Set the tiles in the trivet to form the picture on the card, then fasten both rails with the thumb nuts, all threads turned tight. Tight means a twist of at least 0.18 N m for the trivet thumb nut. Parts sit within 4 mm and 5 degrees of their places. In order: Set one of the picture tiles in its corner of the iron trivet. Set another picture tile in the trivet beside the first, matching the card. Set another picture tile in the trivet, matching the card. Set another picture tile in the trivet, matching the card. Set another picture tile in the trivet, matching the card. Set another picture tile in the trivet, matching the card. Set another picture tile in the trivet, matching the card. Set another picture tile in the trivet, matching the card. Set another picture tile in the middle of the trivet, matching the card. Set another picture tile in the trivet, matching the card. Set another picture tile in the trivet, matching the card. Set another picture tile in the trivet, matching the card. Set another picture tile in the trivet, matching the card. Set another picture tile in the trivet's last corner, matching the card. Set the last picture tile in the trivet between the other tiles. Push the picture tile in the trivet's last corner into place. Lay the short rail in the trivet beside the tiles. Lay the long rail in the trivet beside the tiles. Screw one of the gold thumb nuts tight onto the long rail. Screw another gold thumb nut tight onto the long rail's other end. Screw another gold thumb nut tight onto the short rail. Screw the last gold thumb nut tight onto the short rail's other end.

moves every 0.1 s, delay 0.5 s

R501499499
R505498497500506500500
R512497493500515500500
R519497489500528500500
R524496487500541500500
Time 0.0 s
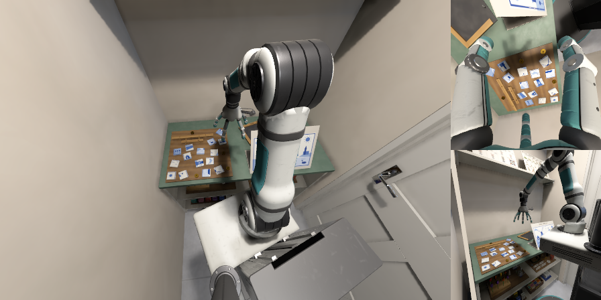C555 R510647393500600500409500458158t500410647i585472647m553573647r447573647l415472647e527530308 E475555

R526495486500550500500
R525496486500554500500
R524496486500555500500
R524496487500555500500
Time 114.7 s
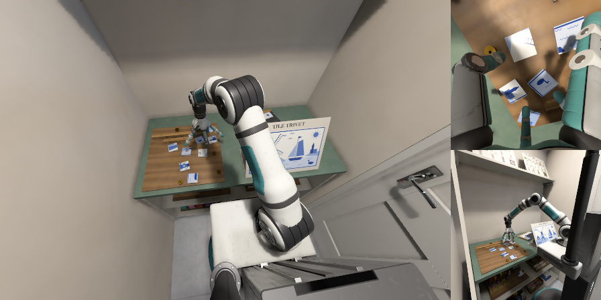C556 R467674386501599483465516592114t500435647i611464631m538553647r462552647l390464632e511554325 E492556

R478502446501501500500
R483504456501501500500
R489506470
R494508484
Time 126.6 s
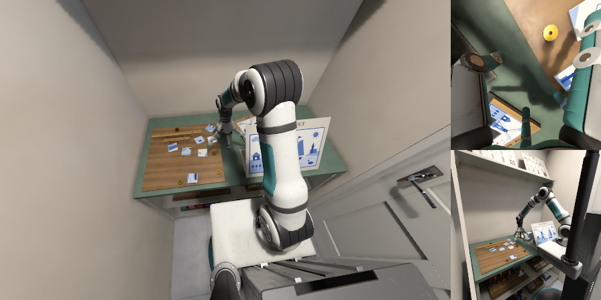C556 R499674385502599489488512599115t500435647i613463629m538553647r461554646l387463629e525544321 E492556

R471506477
R484508486
R493509494
R499506498
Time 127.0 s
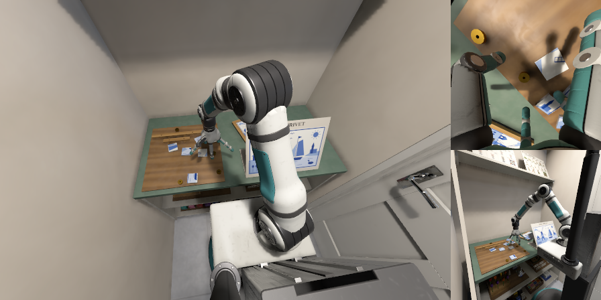C556 R478674369502599489491512599115t500435647i613463629m538553647r461554646l387463629e517542314 E492556

R501502499
hold
hold
R501504500
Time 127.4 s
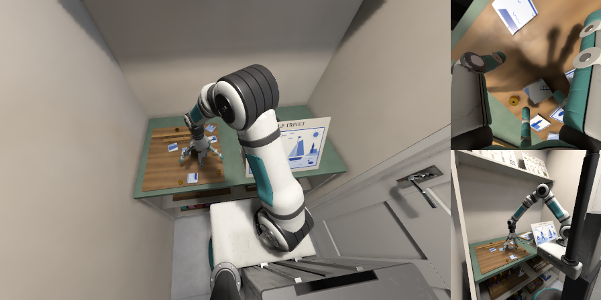C556 R469678363501599488491512599115t500435647i613463629m538553647r461554646l387463629e512544313 E492556

R502509500
R502510500
R501508499t500501500m499499500r501498500
R501505499t500505500m497496500r503495500
R501503499t500508500m495493500r505492500
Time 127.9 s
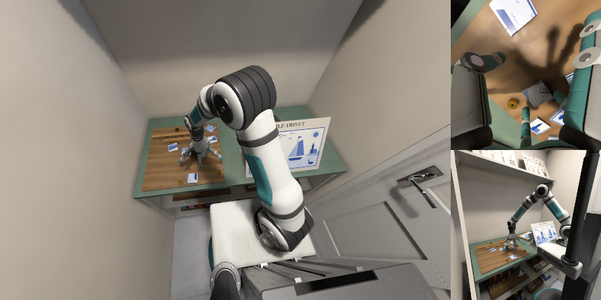C556 R469679363501599488491512599115t500435647i613463629m538553647r461554646l387463629e512544313 E492556

R501502499t500510500m494491500r506491500
R501501500t500501500i499500501m499498500r502498500l501500501
R501501500t500504500i496501504m497496500r503496500l504502504
R501501501t500508499i494502505m494493499r506493499l506502505
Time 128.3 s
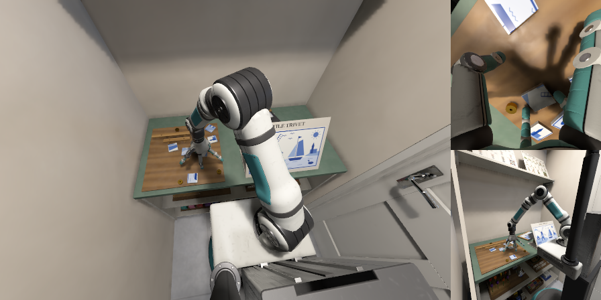C556 R469683363501599488491512599114t500435647i613463629m538553647r462553646l387463629e510546315 E492556

R501501501t500510498i494502506m493492499r507492499l506502505
R501501501t500513497i494502505m490488498r510489498l506502505
R501501500t500497501i506498495m497500501r502502501l495498495
R501500499m497503501
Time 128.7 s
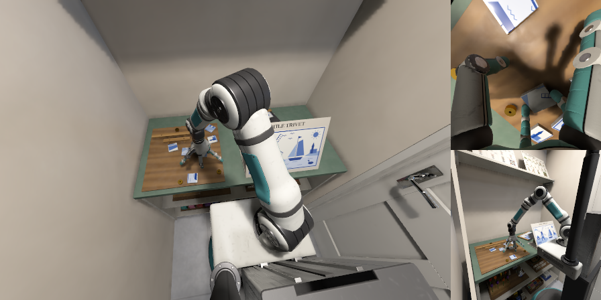C556 R469684363501599488491512599099t500443647i613463629m535546646r466546646l388463629e510547315 E492556

R501497499t500492502l493498494
R501494500m497504501r503505501
R501488500m496503500r504504500
R501484499i501500499m495501500
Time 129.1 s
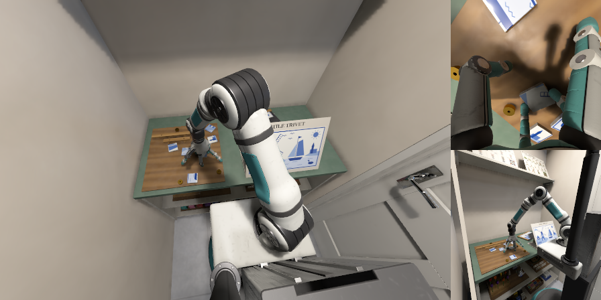C556 R469685364501599489491511599083t500455644i606465635m534539646r467538646l394466635e510547316 E492556

R501488499r505501500
hold
Rm494499499r506499500
Ri502499498r506497499
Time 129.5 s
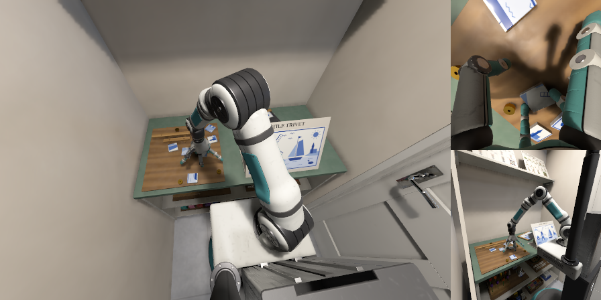C556 R469683364501599488491512599094t500447647i612463630m534544647r466544647l387463629e511546315 E492556

Rm494498499r507497499
Rm494498499r507496499
Ri501500499m493498499
R501497499t500498500m494499499r506498499
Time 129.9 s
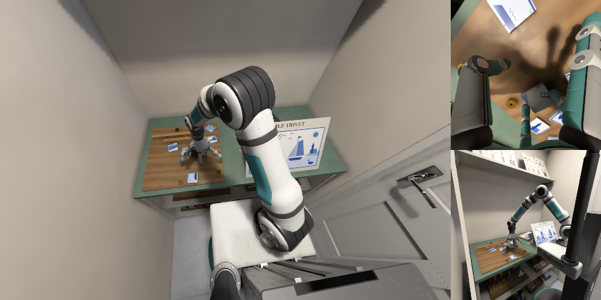C556 R469680364501599488491512599096t500447647i611464631m533545647r466547647l387463629e512545314 E492556

R503492500
R508488503r507499499
R520487511500499500500i502499498
R534490519500498500500
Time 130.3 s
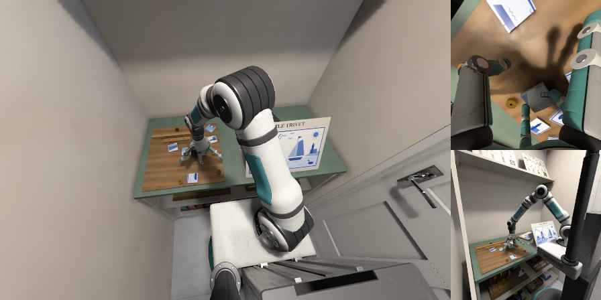C556 R469680364501599488491512599094t500447647i613463629m533545647r467545647l387463629e512545314 E492556

R546493526500497500500m493499500
R554495530500495500500i501500499r507499500
R557496531500494500500
R557498531500494499500
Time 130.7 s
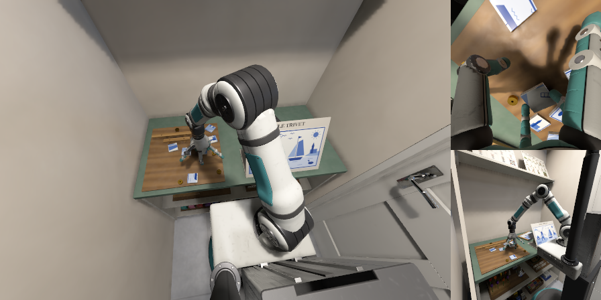C556 R471676365501599488490512599095t500445647i611464631m533545646r467545646l387463629e515543313 E492556

R557499532501494499500
R557499532501494500500r508498500
R557499532500494500500
R558499532500493499500m492499500r508498499
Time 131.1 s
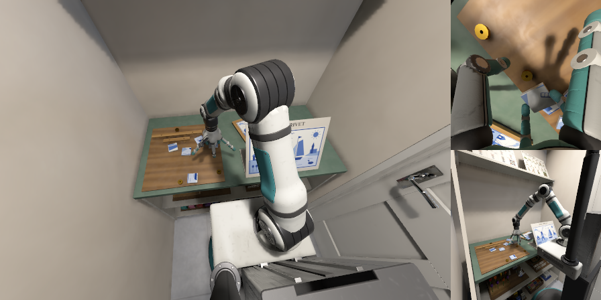C556 R491674377501599488485512598096t500445647i613463629m533545647r467545646l387463629e524543318 E492556

R557499532501493499500
R557499532501494499500
R557500532501494499500m492498499r508499499
R557500531501494499500m491498499
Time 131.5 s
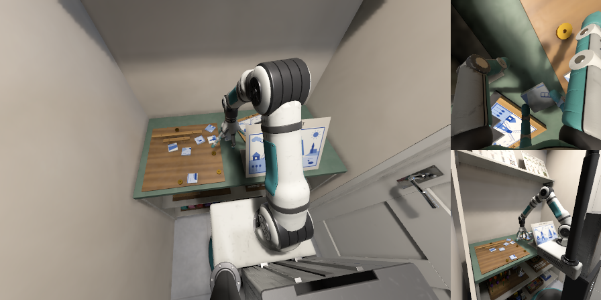C556 R516674391502599488476512596096t500445647i611464631m533545647r467545647l387463629e534546325 E492556

R556501531501494500500
R553502530500495500500m491498499
R543504524500497499500
R530505517501498499500r508499499
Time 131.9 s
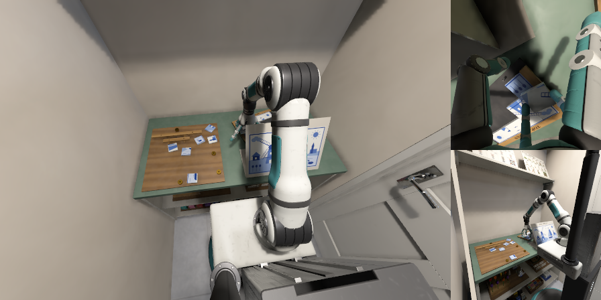C556 R541674406504599488466513593095t500445647i611464631m534546647r467544647l387463629e543552332 E492556

R516506509m491498499
R507506503
R502504500
Rm491498499r509499499
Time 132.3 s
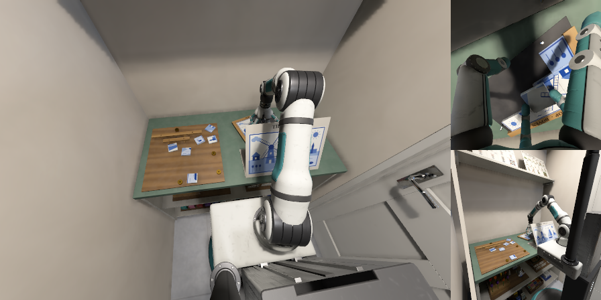C556 R564675419504599488459513590095t500445647i611464631m533545647r467545647l387463629e553562340 E492556

R500499499500499500500
hold
hold
R499505499
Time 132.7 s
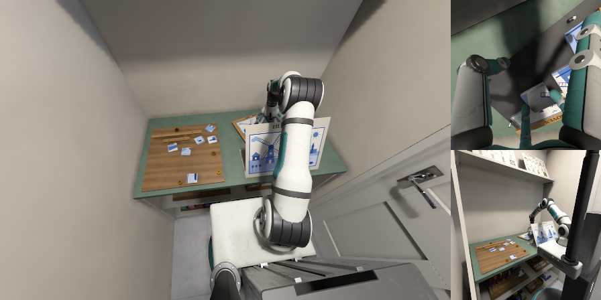C556 R570678423505599489458512590095t500445647i611464631m533545647r467545646l387463629e555565342 E492556

R499510499501501500500
R500511499
R500508499
R500506499m490498499r510499499
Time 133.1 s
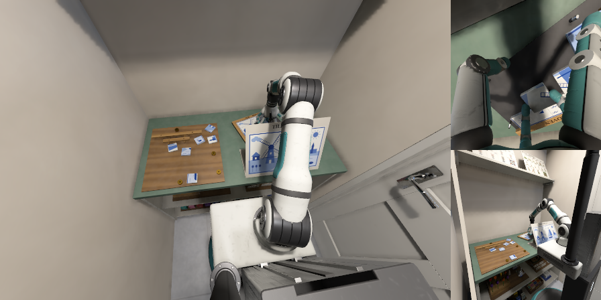C556 R570678423505599489457512589095t500445647i611464631m533545647r467545646l387463629e555565342 E492556

R500503499t500498500m491499499r509500500
Rt500494500m494503499r506504500
Rt500491500m497507500r503507500
Rt500492500m498509500r502509500
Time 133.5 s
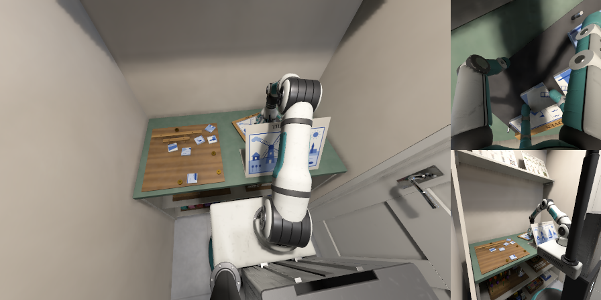C556 R570682423505599489458512590095t500445647i611464631m533545647r467545646l387463629e555567343 E492556

Rt500495500m499508500r501508500
Rm500505500r500506500
hold
Rm500503500
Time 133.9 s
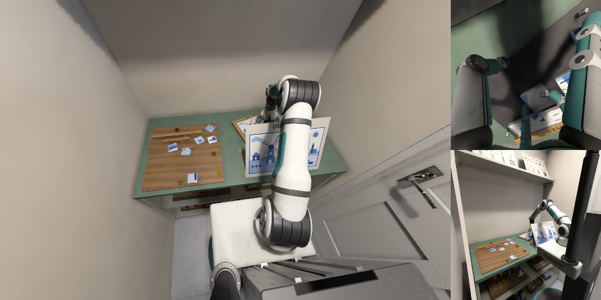C556 R570684423505599489458512590100t500441647i611464631m533547646r467547647l387463629e555567344 E492556

Rm501502500
R500498499r500501500
R501498498499500501500r499501499
R504496495497500507500m503498500r499500499
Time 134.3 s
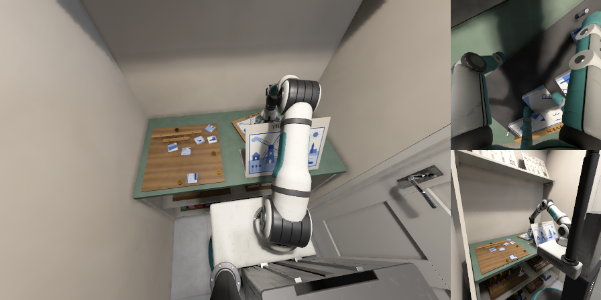C556 R570683423505599489458512590114t500435647i611464631m534554647r465555647l387463629e555567344 E492556

R507495492494500513500m503497500r497497500
R503496493495500510500
R495499495
R489499497r499498500
R487498497
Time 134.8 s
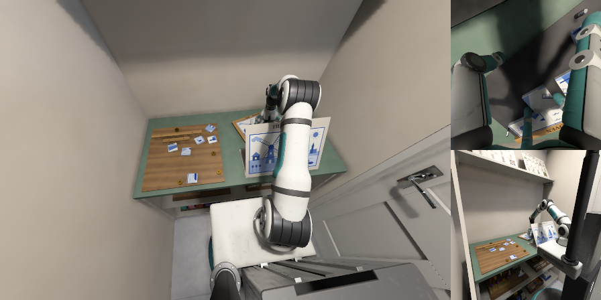C556 R570683423503599488457512590116t500435647i611464631m535556647r465557646l387463629e557568344 E492556

R487499497
R489499498
R494499499
R498499499
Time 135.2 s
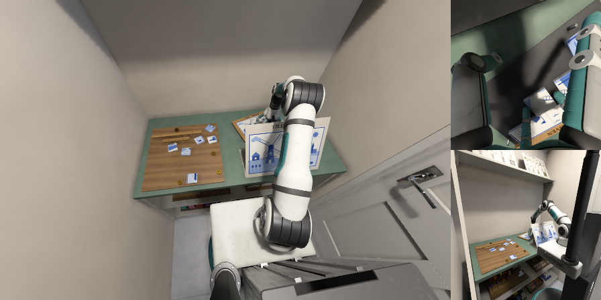C556 R569682420492598483456512589116t500435647i611464631m538554647r462554647l387463629e558569344 E492556

hold
Rr501501500
hold
R503499499r502501500
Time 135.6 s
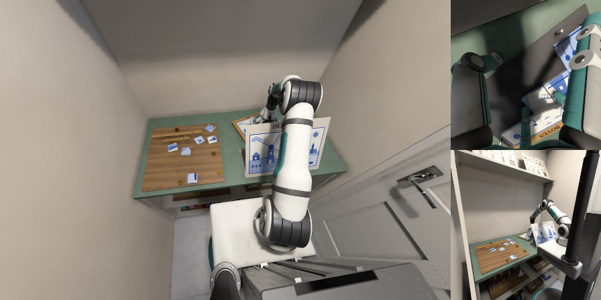C556 R565682420492598483456512589115t500435647i611464631m538553647r461553646l387463629e556568344 E492556

R505498500
R505495500
R504492499r500499500
R502488499
R499486499
R492487497
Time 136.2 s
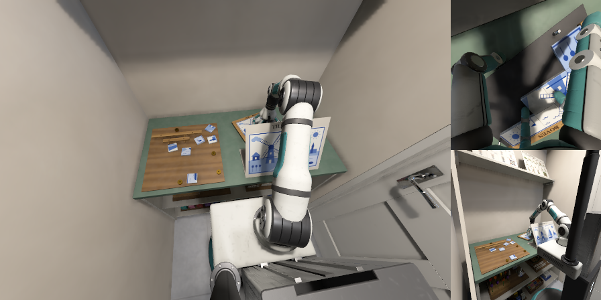C556 R565682420492598483456512589115t500435647i611464631m538553647r462553646l387463629e557568344 E492556

R483489493
R467491488
R453494484501500500500
R444497481501501499500
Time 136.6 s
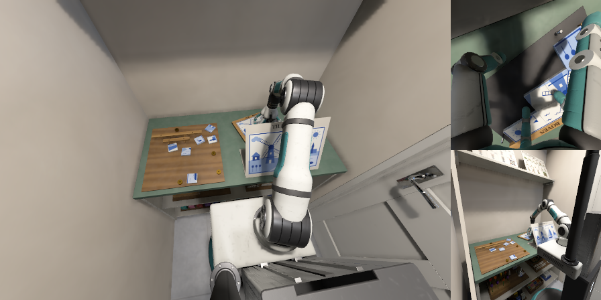C556 R566678420492598483456512589115t500435647i611464631m538553647r462553646l387463629e557566342 E492556

R440498480501502499500
R439498480500502499500
R439498480500501498500
R439499479501501498500
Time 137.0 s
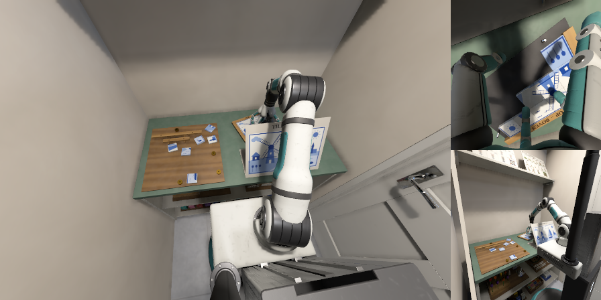C556 R555674416492598483456512589115t500435647i611464631m538553647r462553646l387463629e550559339 E492556

R439499479501502499500
R440499479500502499500
R440499480501502499500
R440499480501502499500
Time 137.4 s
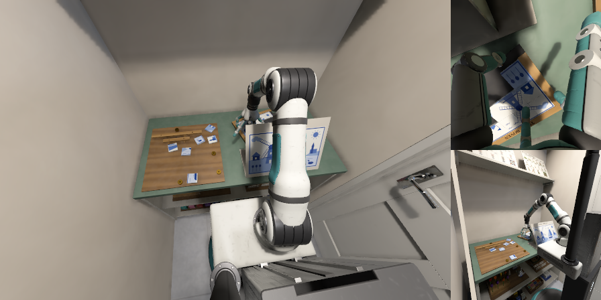C556 R530674408494599484459512590115t500435647i611464631m538553647r462553646l387463629e538553333 E492556

R440499479500502499500
R440499480500502499500
R440499480501501499500
R440499479501501499500
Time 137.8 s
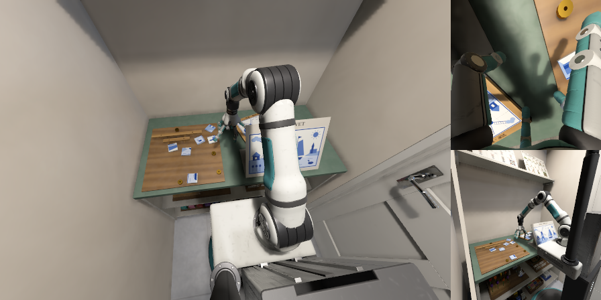C556 R503674399497599486461512591115t500435647i611464631m538553647r462553646l387463629e526551328 E492556

R440498480501502499500
R440499480500502499500
R440500480500501499500
R441502480501501499500
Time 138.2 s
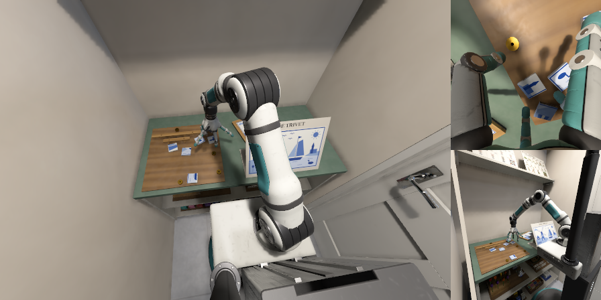C556 R476674390500599487465512593115t500435647i611464631m538553647r462553646l387463629e514552325 E492556

R444503480
R456505484500501500500
R470506489500501500500
R484508494
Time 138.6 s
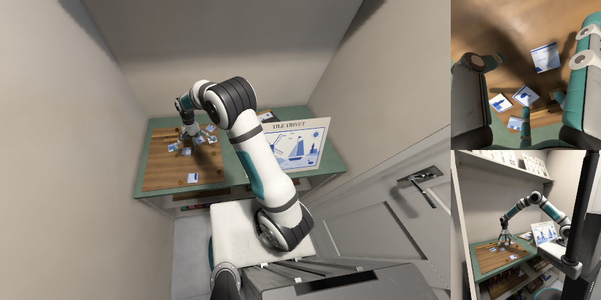C556 R449674382502599488467513594115t500435647i611464631m538553647r462553646l387463629e501558322 E492556

R495508497
R500504499
hold
hold
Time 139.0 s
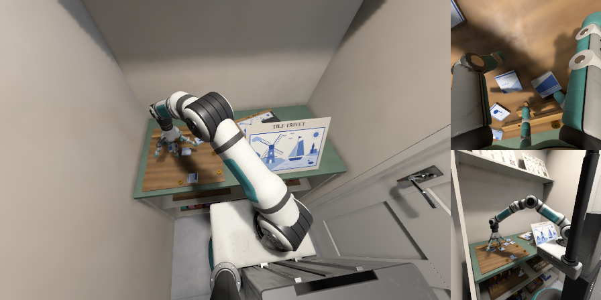C556 R428676374504599488469512594115t500435647i611464631m538553647r462553646l387463629e491566320 E492556

hold
hold
R502499500
hold
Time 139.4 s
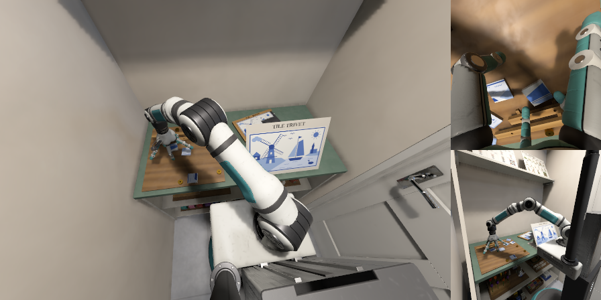C556 R425679373504599489469512594115t500435647i611464631m538553647r462553646l387463629e489568320 E492556

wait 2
R501504498
R501509498
R501510498
R501507499t500501500m499499500r501498500
R501505499t500505500m497496500r503495500
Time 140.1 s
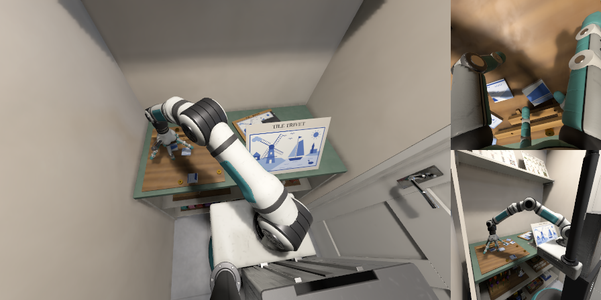C556 R425679373504599489469512594115t500435647i611464631m538553647r462553646l387463629e489568320 E492556

R501503500t500508500m495493500r505493500
R501502500t500510500m494491500r503496500
Rm497496500r503496500
R501501500t500503500m500499500r501500500
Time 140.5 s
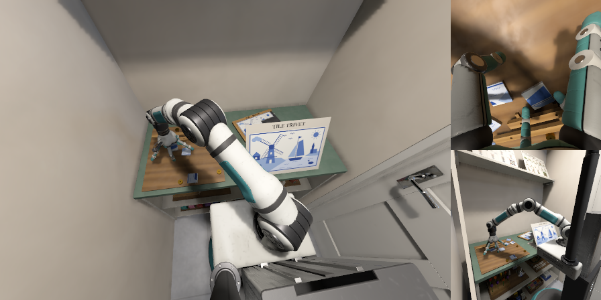C556 R425683373504599488469512594115t500435647i611464631m538553647r462553646l387463629e489570321 E492556

Rm499499500r502498500
R501501501t500504499i499500500m496496500r504496500l503501503
R500501501t500510498i497501503m493492499r507492499l506502505
R501501501t500512498i494502505m492491499r508491499l506502505
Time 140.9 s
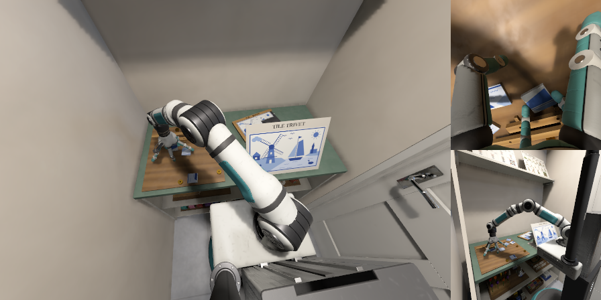C556 R425684373504599489469512594100t500444647i611464631m534547647r465547646l387463629e488570321 E492556

Rt500497500i504499496m497499500r503500500l498499498
R502498499t500493502i505499496m497502501
R501494498i506498494r503504501
R501487499t500497501m496502501
